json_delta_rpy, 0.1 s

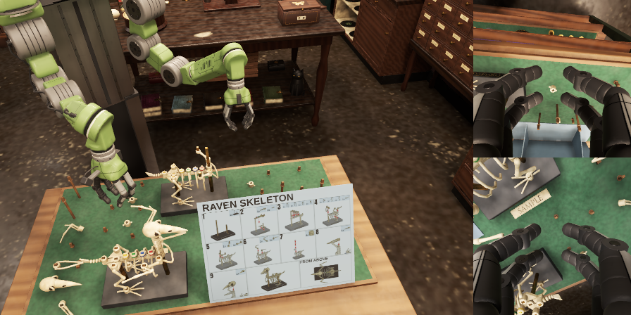R 572 -209 225, 7 -8 -99, -86 -52 -2, 24, tips 19 -20 146, 18 20 147, -18 20 146, -18 -20 147. L 489 299 182, 19 -9 -98, 44 90 0, 24, tips 18 20 147, 18 -20 146, -18 -19 146, -18 19 146. Base. Camera 1314 -307 979, -59 42 -69, 61 79 -4

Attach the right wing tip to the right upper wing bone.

{"right": {"position": {"x": 2.1, "y": -20.9, "z": -11.0}, "rotation": {"roll": -1.1, "pitch": -0.4, "yaw": 3.6}}}
